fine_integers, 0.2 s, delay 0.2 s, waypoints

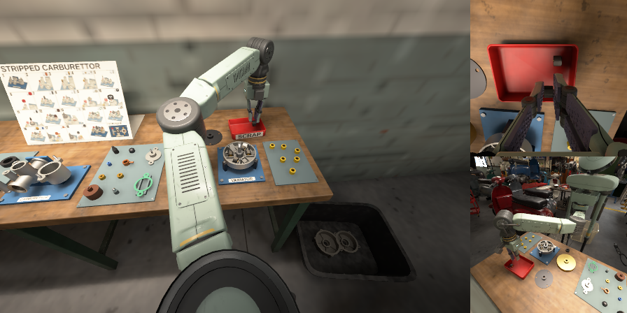R 844 -141 76, 0 0 -100, 9 -100 0, 14. Base. Head -5 46. Camera 236 -7 482, 69 -6 -72, -9 -100 0
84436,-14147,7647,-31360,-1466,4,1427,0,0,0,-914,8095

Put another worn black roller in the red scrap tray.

84427,-14135,7074,-31362,-1638,-121,1144,6,2,0,-917,8093
